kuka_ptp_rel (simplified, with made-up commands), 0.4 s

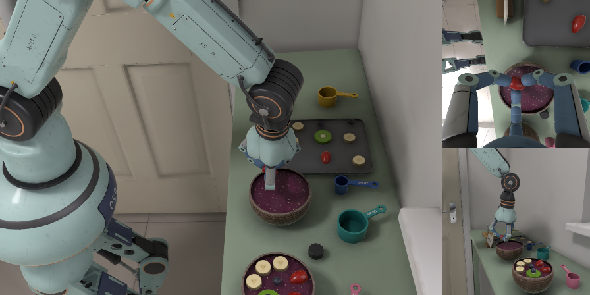R joints 17 26 105 17 50 8, 441 -88 946, -5 21 -98, 80 -58 -16, 19, tips 0 -18 131, 16 9 132, -15 8 132. Torso joints 281. Camera 389 -707 1641, -4 71 -70, 99 -5 -11

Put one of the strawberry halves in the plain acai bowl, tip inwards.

PTP_REL {A1 2.14, A2 0.30, A3 0.06, A4 1.68, A5 1.33, A6 2.40}
GRIP(4.5)
